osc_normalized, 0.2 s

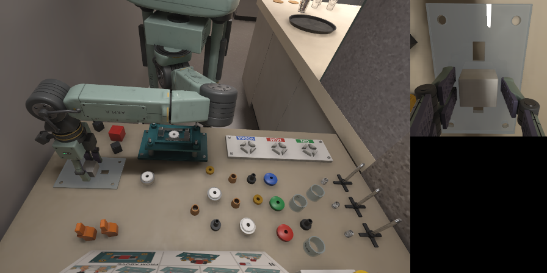R 638 -136 30, -1 0 -100, 98 21 -1, 54. Base. Camera 929 219 571, -68 -6 -73, -19 98 9

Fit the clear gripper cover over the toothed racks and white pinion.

[-0.001, -0.001, -0.002, -0.010, -0.009, -0.001, 0.49, 0.000, 0.000, 0.000]
